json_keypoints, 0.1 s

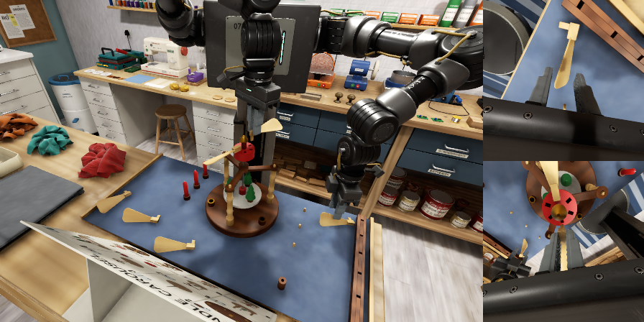R 431 17 285, 0 0 -100, -70 -71 0, 10. L 475 269 66, 0 0 -100, 100 7 0, 32. Camera 990 40 587, -80 -8 -59, -12 99 3
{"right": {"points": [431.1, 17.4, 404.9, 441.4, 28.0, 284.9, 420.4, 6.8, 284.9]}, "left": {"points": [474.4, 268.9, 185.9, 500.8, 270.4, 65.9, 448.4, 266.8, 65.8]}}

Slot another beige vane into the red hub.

{"right": {"points": [433.6, 15.6, 399.9, 440.6, 22.7, 279.9, 426.3, 8.3, 279.9]}, "left": {"points": [474.4, 269.0, 185.8, 500.8, 270.5, 65.9, 448.4, 266.9, 65.8]}}
